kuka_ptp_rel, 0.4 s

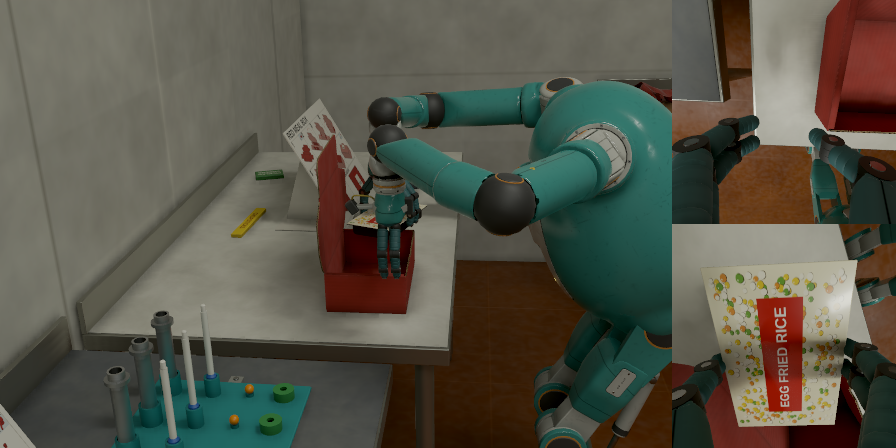R joints 100 36 -60 96 86 -102 -77, 465 -7 926, -1 0 -100, -92 38 1, 109, tips 0 -65 146, 12 61 146, -12 61 147. L joints 75 86 -42 119 -83 97 -37, 422 305 941, -1 0 -100, 0 -100 0, 49, tips 0 34 145, 12 -33 146, -12 -32 147. Torso joints 423. Base. Camera 259 1686 1548, 18 -92 -35, -98 -17 -5

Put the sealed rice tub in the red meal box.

R: PTP_REL {A1 8.55, A2 -16.94, A3 -1.77, A4 -21.81, A5 -1.25, A6 0.77, A7 -24.09}
R: GRIP(93.6)
L: PTP_REL {A1 0.05, A2 -0.05, A3 -0.01, A4 0.03, A5 -0.01, A6 0.05, A7 0.08}
L: GRIP(49.6)
